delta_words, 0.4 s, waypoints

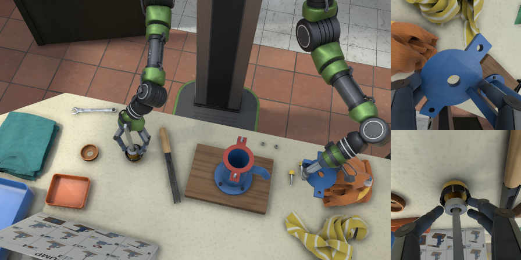R -210 1220 558, -4 88 -47, 99 -1 -11, 43, tips 0 -31 145, 12 30 146, -12 28 146. L 388 1116 425, -18 98 -9, -92 -20 -32, 66, tips 0 43 143, 12 -41 145, -12 -38 145. Camera 1277, 1 89 46, 100 -1 0

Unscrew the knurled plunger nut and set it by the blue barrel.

R right 1 up 1 near 3 cw 58 tipleft 1 close 5t500503501i500496500m500498501 L up 2 close 15t500471494i500521498m500515499
